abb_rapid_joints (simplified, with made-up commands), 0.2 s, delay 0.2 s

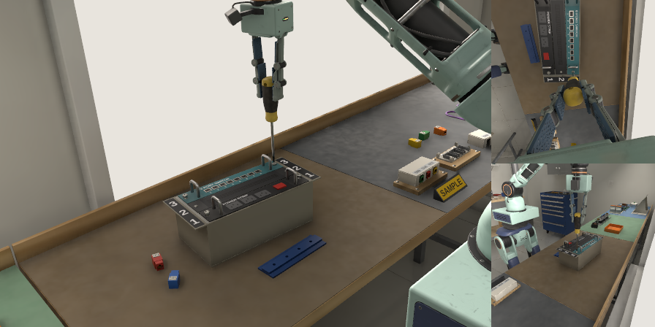R joints -12 51 -50 60 37 84 52, 638 -121 293, 0 1 -100, 99 14 0, 31. Torso joints 452. Base. Camera -154 602 639, 70 -57 -44, -65 -76 -6
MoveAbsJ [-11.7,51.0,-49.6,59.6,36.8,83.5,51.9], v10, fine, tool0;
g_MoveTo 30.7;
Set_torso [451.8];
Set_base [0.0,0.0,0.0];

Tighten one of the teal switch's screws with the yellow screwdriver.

MoveAbsJ [-8.2,47.5,-40.3,60.6,29.1,81.0,0.6], v200, fine, tool0;
g_MoveTo 0.0;
Set_base [0.2,0.0,0.0];
